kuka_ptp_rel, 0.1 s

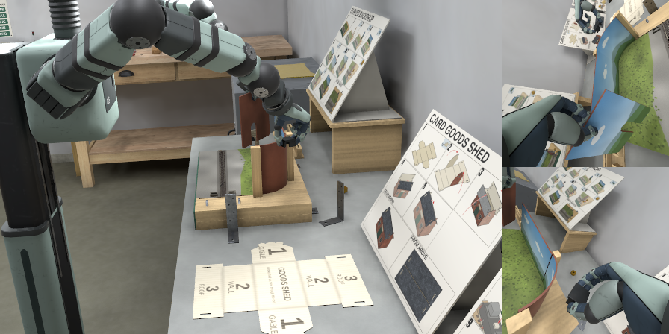R joints 131 39 36 102 17 -13 -39, 545 -144 190, -13 29 -95, 91 42 0, 26, tips 13 17 104, 20 56 105, 5 56 105, -9 37 47. L joints 127 56 66 123 56 6 -67, 489 197 216, 15 16 -98, -77 63 -1, 0, tips 13 -33 104, 20 -45 105, 6 -44 105, -8 -32 49. Torso joints 783. Base. Camera 405 -1374 590, 4 94 -35, 100 -6 -5

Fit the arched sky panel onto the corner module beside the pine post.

R: GRIP(10.6)
L: PTP_REL {A1 -0.30, A2 -2.31, A3 1.03, A4 1.21, A5 -1.10, A6 -0.56, A7 0.30}
